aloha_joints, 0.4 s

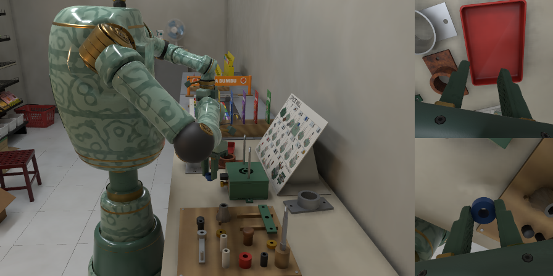R joints 50 32 -84 119 87 -112 -104, 296 -96 928, 0 0 -100, 70 -71 0, 27. L joints 35 75 -53 130 97 -100 53, 307 331 999, 1 0 -100, 49 87 0, 36. Torso joints 453. Base. Camera 242 -1132 1431, 4 94 -34, 100 -4 0
[0.606, 1.305, -0.931, 2.263, 1.699, -1.739, 0.919, 0.32, 0.872, 0.555, -1.466, 2.077, 1.513, -1.958, -1.809, 0.25, 0.453, 0.000, 0.000, 0.000]

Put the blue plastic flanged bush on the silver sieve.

[0.606, 1.307, -0.930, 2.264, 1.700, -1.738, 0.918, 0.32, 1.019, 0.323, -1.384, 1.765, 1.679, -2.019, -1.887, 0.00, 0.452, 0.000, 0.000, 0.000]
